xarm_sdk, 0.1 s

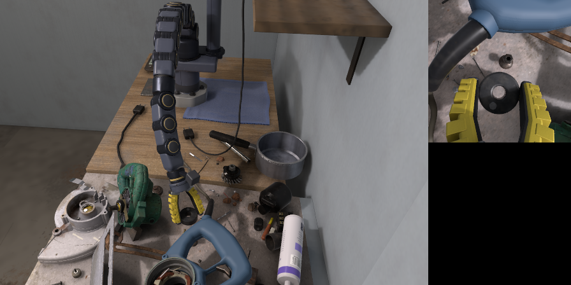R 624 92 47, 50 32 -80, 55 -83 1, 43. Camera 1140 189 710, -77 -5 -64, -8 100 2
arm.set_servo_cartesian([624.0, 92.2, 47.0, 179.3, -36.4, 34.1])
arm.set_gripper_position(418)

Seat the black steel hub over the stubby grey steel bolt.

arm.set_servo_cartesian([625.3, 92.1, 48.2, 179.9, -36.2, 34.5])
arm.set_gripper_position(326)
